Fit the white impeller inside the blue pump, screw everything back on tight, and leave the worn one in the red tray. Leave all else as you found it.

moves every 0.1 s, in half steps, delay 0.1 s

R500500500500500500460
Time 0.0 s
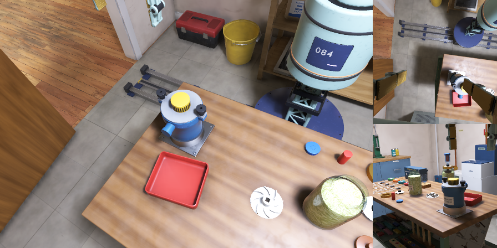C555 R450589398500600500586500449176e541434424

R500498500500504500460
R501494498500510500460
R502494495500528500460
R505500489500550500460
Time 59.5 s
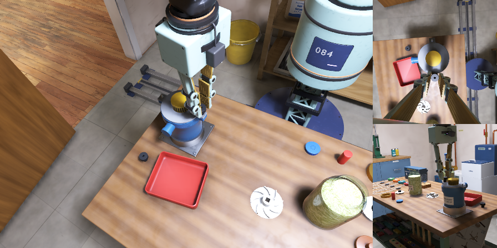C555 R494623348500600500556500583026e546441389

R501500498500418500500
R503500499500418500500
R503500499500416500500
R503500499501416498500
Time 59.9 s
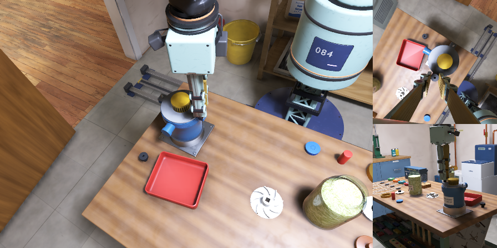C555 R494623348499600500497500600026e547441389

R503500499501428498510
R503500499500458500507
hold
hold
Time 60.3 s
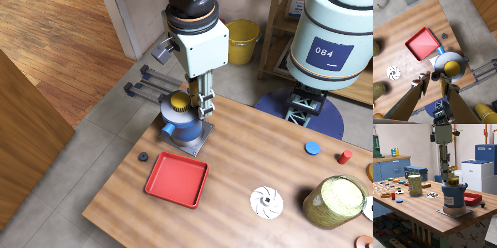C555 R494623347500600500456500590036e547441389

R498500499500512500500
R500500500500542500500
R500500500500570500500
R500500500500582500500
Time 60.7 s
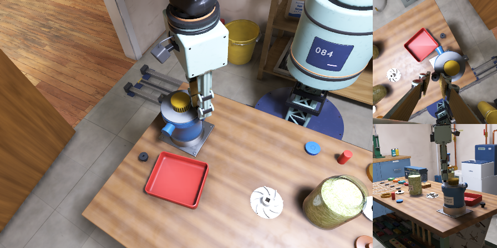C555 R494623347500600500475500597033e547441389

R500500500500582500500
R500500500500582500500
R500500500500582500500
R500500500500582500500
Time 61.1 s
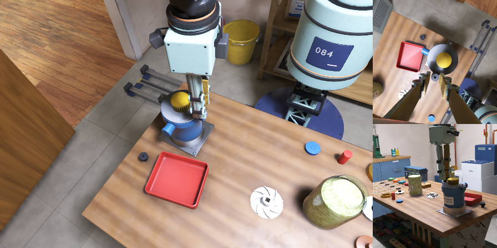C555 R494623347500600500536500593033e547441389

R500500500500584500500
R500500500500584500500
R500500500500582500500
R500500500500582500500
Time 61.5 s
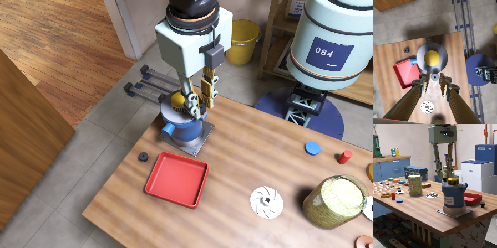C555 R494623347500600500584500555033e547441389

R500500500500582500500
R500500500500580500467
R500500500500558500500
hold
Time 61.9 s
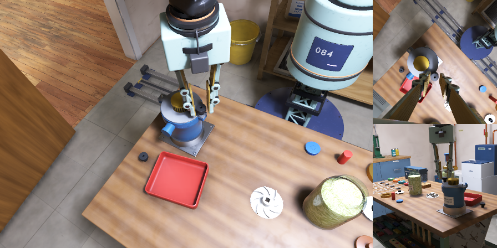C555 R494623347500600500600500499030e547441389

R502500501500504500500
hold
R502500501500474500500
R502500501500442500500
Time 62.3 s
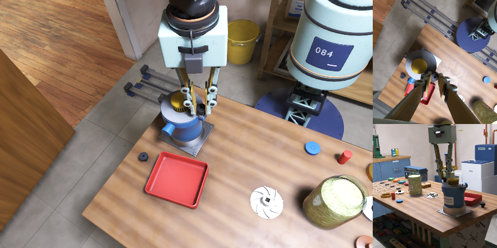C555 R494623347500600500600500495024e547441389

R502500501500422500500
R500500500500416500500
R500498500500416500500
R500498500500418500500
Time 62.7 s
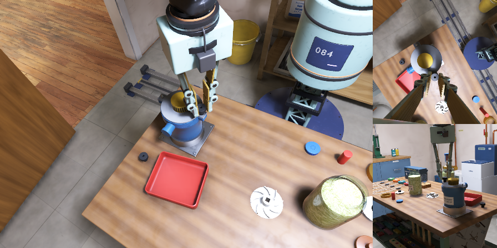C555 R494623347500600500587500550024e547441389

R500498500500418500500
R500498500500418500500
R500496500500418500500
R500496500500418500500
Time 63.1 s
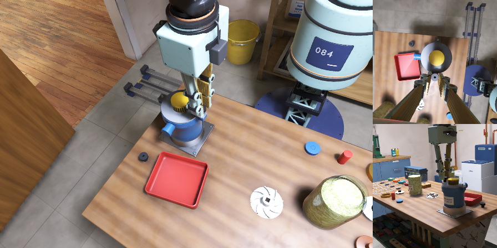C555 R494623348500600500542500591024e547441389

R498496499500418500500
R498496499500418500500
R498496499500418500500
R500498500497428501500
